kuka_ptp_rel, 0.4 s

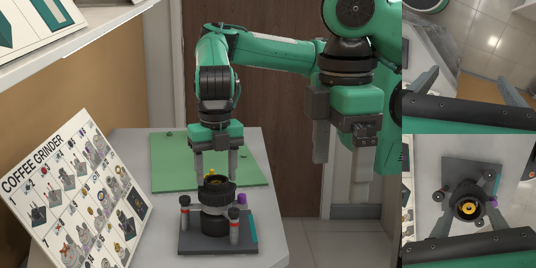R joints 103 -4 -95 80 -76 86 164, 527 167 1023, 0 0 -100, -99 -16 0, 62. L joints 166 79 -137 99 -74 116 -162, 430 559 1201, 0 0 -100, 0 100 0, 110. Torso joints 605. Camera 674 1087 1457, -12 -93 -34, -99 13 -3

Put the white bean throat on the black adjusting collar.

R: PTP_REL {A1 1.26, A2 11.66, A3 1.63, A4 11.94, A5 0.20, A6 1.66, A7 -10.84}
L: PTP_REL {A1 -0.07, A2 -0.13, A3 0.00, A4 -0.02, A5 0.08, A6 -0.07, A7 0.05}
